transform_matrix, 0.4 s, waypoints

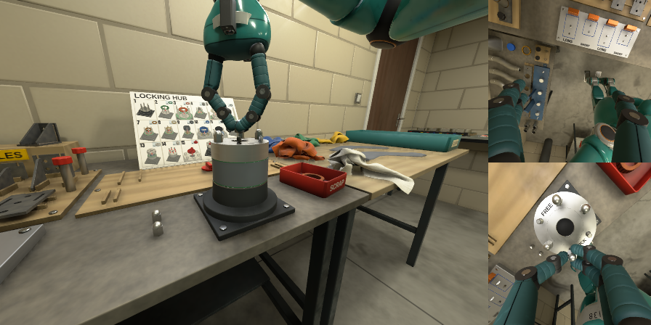R 377 -215 1014, 0 0 -100, -79 -62 0, 1, tips 0 -10 145, 12 9 146, -12 8 147. L 339 403 1263, 0 0 -100, 0 -100 0, 126, tips 0 75 145, 12 -74 147, -12 -74 147. Base. Head -40 15. Camera 175 -60 1018, 74 -62 -26, -64 -77 0
right matrix: 0.619 -0.785 0.002 0.377 -0.785 -0.619 0.001 -0.215 0.000 -0.002 -1.000 1.014; gripper: 0.001; thumb: 0.000 -0.010 0.145; index: 0.012 0.009 0.146; middle: -0.012 0.008 0.147
left matrix: 1.000 0.000 0.004 0.339 0.000 -1.000 0.000 0.403 0.004 0.000 -1.000 1.263; gripper: 0.126; thumb: 0.000 0.075 0.145; index: 0.012 -0.074 0.147; middle: -0.012 -0.074 0.147
base: 0.000 0.000 0.000
head: -0.698 0.262

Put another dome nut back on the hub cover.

right matrix: 0.618 -0.786 0.001 0.376 -0.786 -0.618 0.001 -0.214 0.000 -0.001 -1.000 1.011; gripper: 0.000; thumb: 0.000 -0.003 0.142; index: 0.012 0.004 0.145; middle: -0.012 0.003 0.145
